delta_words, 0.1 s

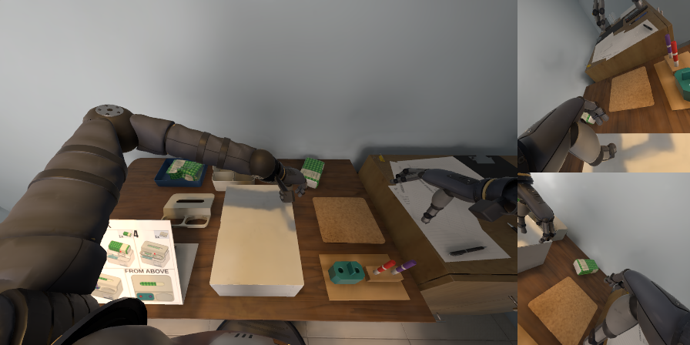R 410 384 274, -4 98 17, -23 -18 96, 96, tips 15 -12 123, 21 106 124, 4 106 125, -13 107 122, -28 104 102. L 113 478 353, 5 100 4, -88 6 -46, 42, tips 15 -18 124, 24 -75 126, 6 -75 125, -10 -40 66, -22 -39 59. Base. Head 12 46. Camera 688, 0 72 70, 100 0 0

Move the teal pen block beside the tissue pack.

R right 0 tipaway 0t500500500 L right 36 down 11 near 38 tipnear 1 cw 6 tipleft 1 open 1t500500500i500500500m500500501r500500500l500500499 E500500
